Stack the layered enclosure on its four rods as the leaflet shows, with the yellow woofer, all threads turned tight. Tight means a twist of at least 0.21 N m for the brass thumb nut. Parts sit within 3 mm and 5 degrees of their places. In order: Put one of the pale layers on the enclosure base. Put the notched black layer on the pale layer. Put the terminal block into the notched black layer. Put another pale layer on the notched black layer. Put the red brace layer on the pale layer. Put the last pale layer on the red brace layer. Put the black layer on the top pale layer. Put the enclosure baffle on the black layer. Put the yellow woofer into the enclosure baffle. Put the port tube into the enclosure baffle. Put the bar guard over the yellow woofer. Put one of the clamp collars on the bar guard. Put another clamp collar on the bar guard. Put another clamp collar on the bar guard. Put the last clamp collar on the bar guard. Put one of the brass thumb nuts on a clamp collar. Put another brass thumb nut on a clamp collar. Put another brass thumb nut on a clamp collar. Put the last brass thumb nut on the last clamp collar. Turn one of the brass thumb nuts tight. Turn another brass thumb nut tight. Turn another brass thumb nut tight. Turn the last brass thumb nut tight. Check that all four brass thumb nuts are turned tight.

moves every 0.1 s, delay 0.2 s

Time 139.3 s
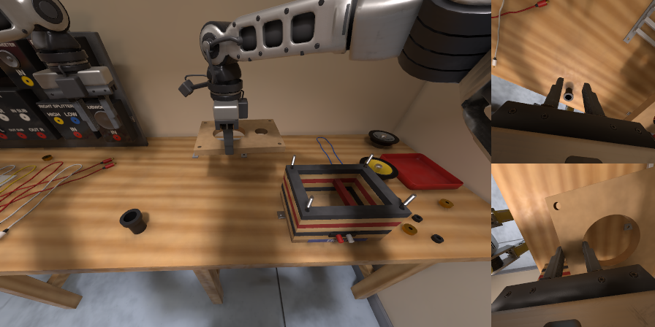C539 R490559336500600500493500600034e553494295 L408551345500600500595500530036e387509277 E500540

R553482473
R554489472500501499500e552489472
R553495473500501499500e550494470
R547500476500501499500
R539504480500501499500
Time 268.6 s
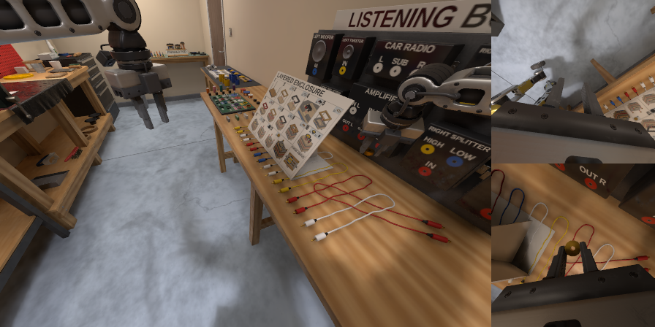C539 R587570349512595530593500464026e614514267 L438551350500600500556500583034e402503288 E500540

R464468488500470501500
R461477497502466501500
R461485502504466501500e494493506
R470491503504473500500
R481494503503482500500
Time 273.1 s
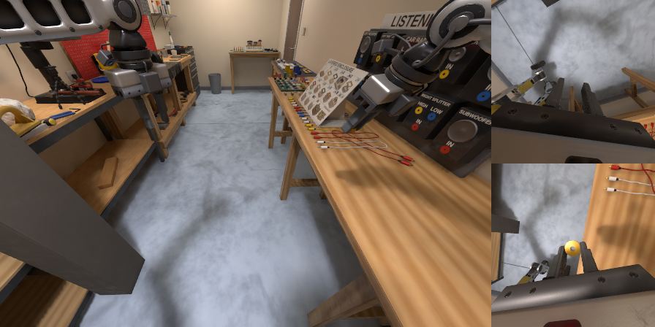C539 R561551342485593534592500539026e614510265 L439551350500600500556500583034e403503290 E500540

L501500501 B500500438
B500500434
R501500499 B500500430
B500500426
B500500423
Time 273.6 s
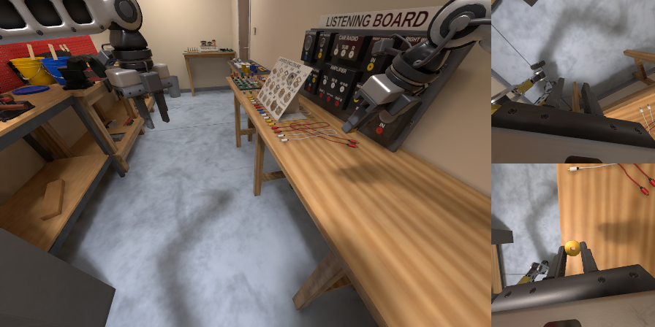C539 R561550342485593535592500539026e614510264 L439551350500600500556500583034e404503291 E500540

B500500422
B500500420
B500500418
B500500416
B500500416
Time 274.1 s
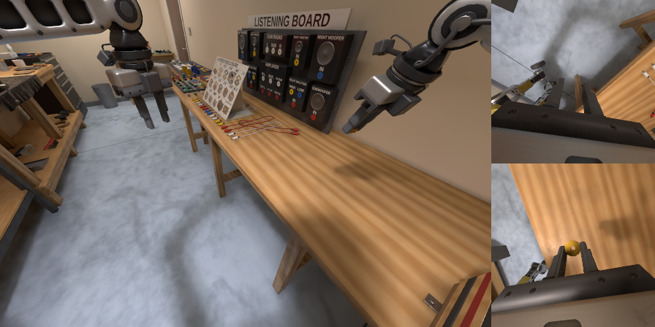C539 R561550342485593535592500539026e615510263 L439551350500600500556500583034e405503291 E500540

R500499500500501499500 B500500416
B500500417
B500500417
B500500418
B500500420
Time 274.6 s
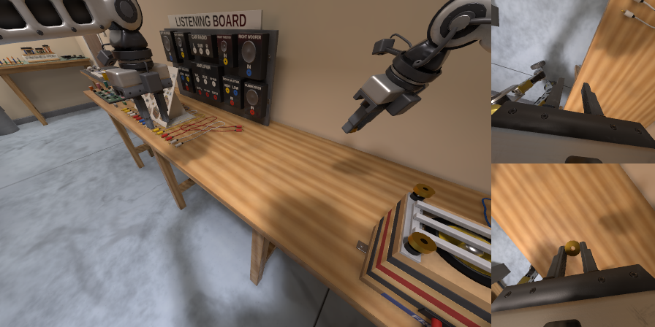C539 R561550342486593535592499539026e614510263 L439551350500600500556500583034e404503291 E500540

B500500423
B500500426
B500500429
B500500432
B500500435
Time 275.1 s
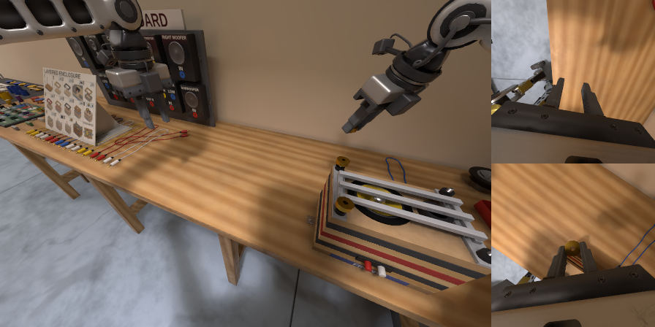C539 R561550342486593535592499539026e614510264 L439551350500600500556500583034e404503291 E500540

B500500440
B500500445
R499500500 B500500450
B500500455
L499500500 B500500460
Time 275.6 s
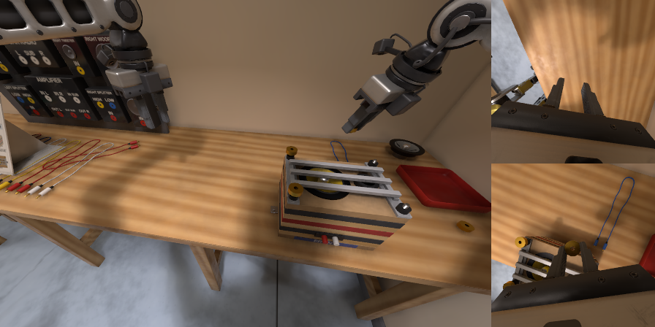C539 R561550342486593535592499539026e614510265 L439551350500600500556500583034e403503290 E500540

B500500466
L499500499 B500500472
R499500501 B500500478
B500500484
R499500500500499500500 L499500500 B500500491
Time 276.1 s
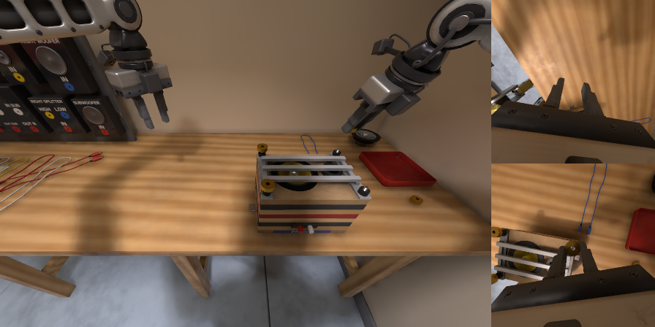C539 R561550342486593535592499539026e613510267 L439551350500600500556500583034e402503289 E500540

hold
hold
hold
hold
R499500500
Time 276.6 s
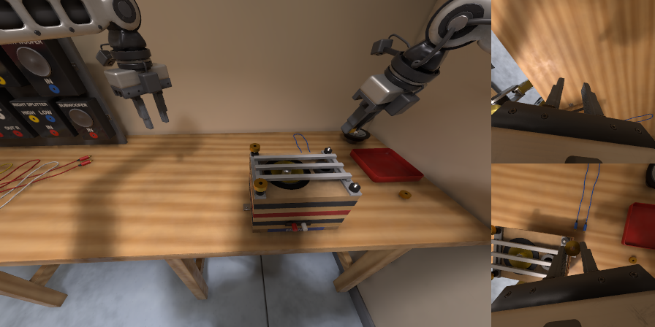C539 R560550342486593535592499540026e613510268 L438551350500600500556500583034e402503288 E500540

R495502500
R490505501500499500500
R486508501500498500500
R484511501500498500500
R488512501500498500500
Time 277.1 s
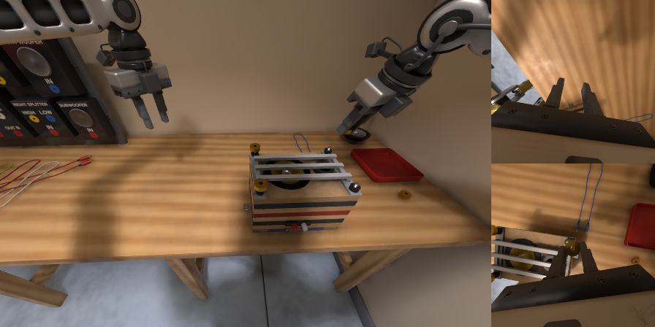C539 R557553343485593534591499541026e611510270 L438551350500600500556500583034e402503288 E500540

R495512501
R499509500
R500505500
R500502500
hold
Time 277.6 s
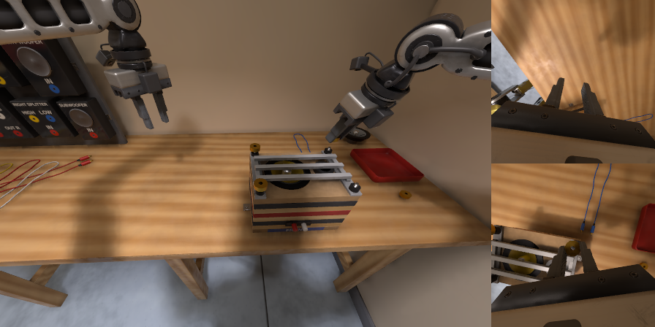C539 R553558343485593534591499542026e611511272 L438551350500600500556500583034e402503288 E500540

hold
R500504499
R500508499
R501511499
R501512499
R500511500
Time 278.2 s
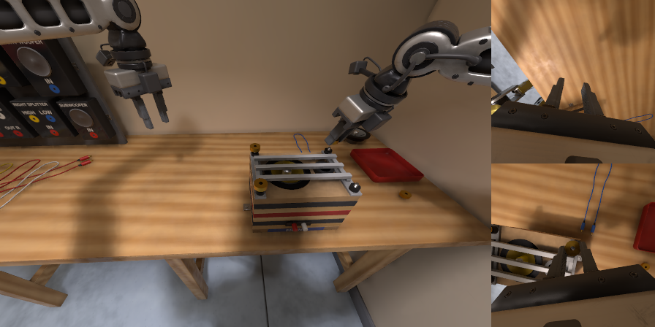C539 R553560343485593534591499542026e611512271 L438551350500600500556500583034e402503288 E500540

R500507500
R500506500
hold
hold
R500504502
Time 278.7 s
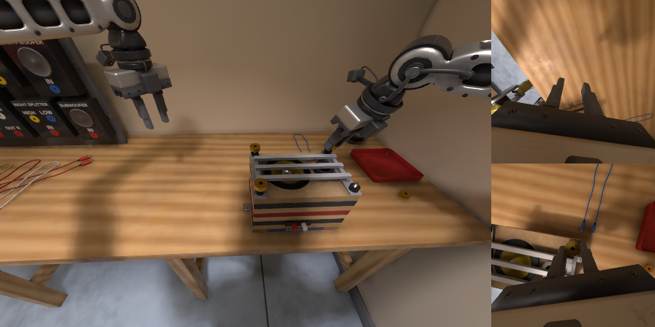C539 R554563343484592535591499542026e612513271 L438551350500600500556500583034e402503288 E500540

R499503503
R498502502
R498501499
R498499496
R499498495
R500498495
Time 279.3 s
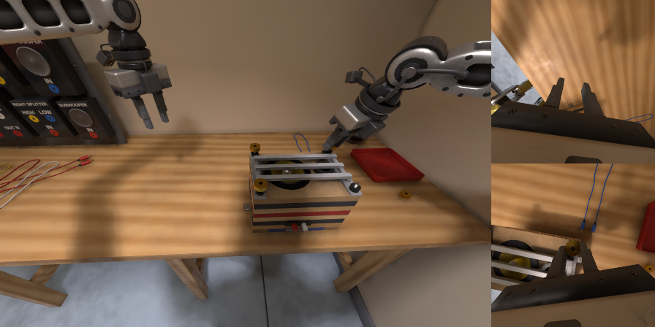C539 R553564343485593534591499542026e611513272 L438551349500600500556500583034e402503288 E500540

R502498495
R503498496
R503498497
R503498499
R502499500
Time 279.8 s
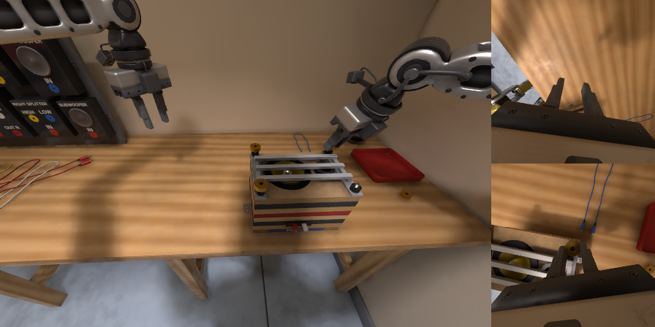C539 R554564343484593534591499542026e612513271 L438551349500600500556500583034e402503288 E500540

R501499501
R499499500
R500501499e499496499
R500503498
hold
